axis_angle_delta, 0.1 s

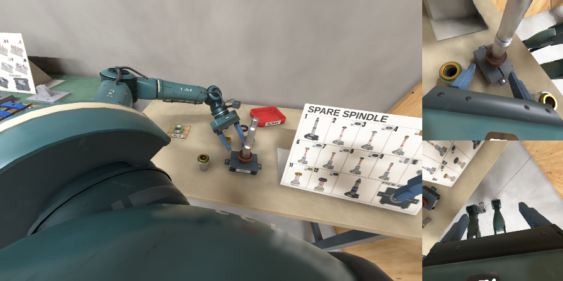R 387 -155 274, 0 0 -100, 0 -100 0, 110. L 428 270 88, -5 -72 -69, -100 7 0, 74. Base. Head 46 46. Camera 85 58 505, 48 50 -72, 72 -69 0

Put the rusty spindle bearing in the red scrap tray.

right position: 0.0 0.0 0.0
left position: -0.4 -1.0 0.2; rotation: -0.59 -0.81 0.02 0.2
base: 0.0 0.0 0.0
